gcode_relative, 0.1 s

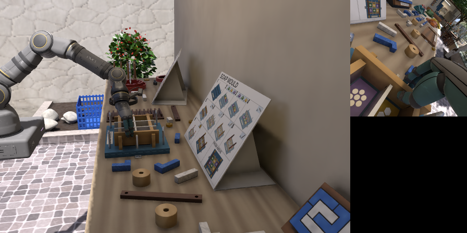R 553 -205 75, 11 -6 -99, 1 -100 6, 8, tips 13 29 104, 18 49 105, 4 49 105. Base. Camera 531 -1267 490, 16 93 -32, 98 -17 0

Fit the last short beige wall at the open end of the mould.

G91 G1 X0.5 Y-0.2 Z-2.4 A0.0 B0.0 C0.0 S0.0
